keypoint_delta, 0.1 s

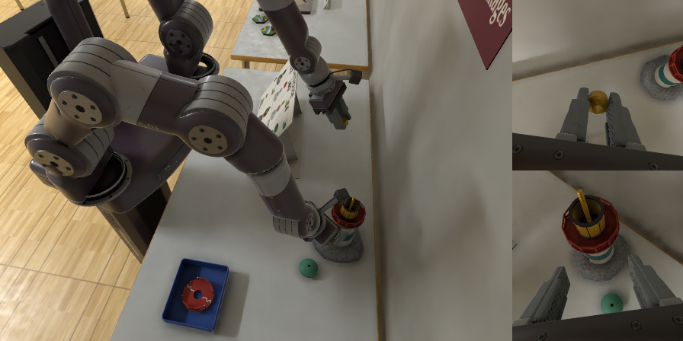R 165 723 396, 48 79 38, 62 -1 -78, 74. L 219 615 653, 52 85 -10, -51 21 -83, 24. Base. Camera 917, -2 78 62, 100 3 0

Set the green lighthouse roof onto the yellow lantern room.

R482543480496501501500500504 L500500500504498508495501493 B500500500
